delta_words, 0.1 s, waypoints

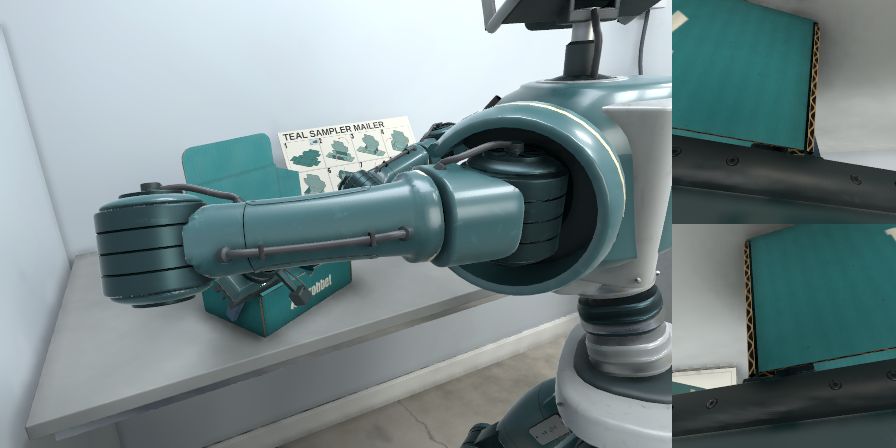R -56 392 886, -44 83 35, -63 -1 -78, 9. L -200 391 699, -45 82 36, -63 0 -78, 9. Base. Camera 421, -2 33 94, 100 7 0

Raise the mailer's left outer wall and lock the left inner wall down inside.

R down 5 away 5 tipaway 1 cw 1 tipleft 1 close 2 L left 5 down 10 cw 1 close 2 B500500500
